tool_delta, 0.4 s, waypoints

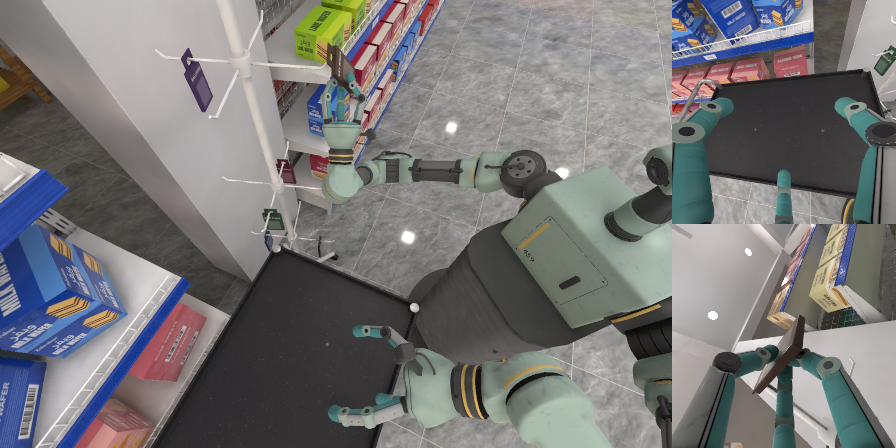R 12 421 614, 3 -72 69, -90 28 33, 6, tips 0 -15 146, 5 6 145, -8 6 144. L 36 533 25, -79 60 10, 0 -16 99, 125, tips 0 71 147, 61 -35 147, -61 -35 147. Camera 1678, -1 87 50, 100 1 0

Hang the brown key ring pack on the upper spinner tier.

R500538483500505503494t500511494i490491493m507495495 L500500500500500500500t500500500i500501500m500500500
